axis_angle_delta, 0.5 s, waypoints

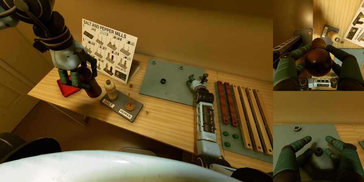R 624 -322 39, 91 -14 -40, -15 -99 0, 33, tips 19 -24 131, 19 25 131, -19 25 131, -19 -25 131. L 326 209 322, 1 -3 -100, 99 -13 1, 35, tips 19 26 131, 19 -26 131, -19 -27 131, -19 27 130. Base. Camera 121 10 608, 53 7 -84, 13 -99 0

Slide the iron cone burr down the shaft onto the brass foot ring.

right position: 0.0 0.0 -0.2; rotation: 0.54 0.84 -0.03 0.3; gripper: 2.1; thumb: 0.0 0.7 0.0; index: 0.0 -0.7 0.0; middle: 0.0 -0.6 0.1; ring: 0.0 0.7 0.1
left position: 0.1 0.0 0.0; rotation: 0.40 0.91 0.04 0.1; gripper: 2.0; thumb: -0.1 -0.9 -0.2; index: 0.1 1.5 -0.4; middle: 0.1 1.9 -0.6; ring: 0.1 -2.1 -0.7
base: 0.0 0.0 0.0
